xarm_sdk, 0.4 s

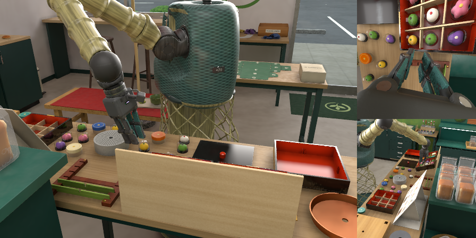R 612 -489 1016, 4 26 -96, 62 -76 -18, 22. Base. Camera 1458 -631 1460, -86 29 -42, 33 94 -1
arm.set_servo_cartesian([612.0, -489.3, 1015.8, -169.4, -11.4, 37.2])
arm.set_gripper_position(167)
base.move(0.0, 0.0, 0.0)

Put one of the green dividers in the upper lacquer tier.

arm.set_servo_cartesian([590.4, -518.0, 1018.0, -172.7, -8.2, 43.3])
base.move(0.1, 0.0, 0.0)
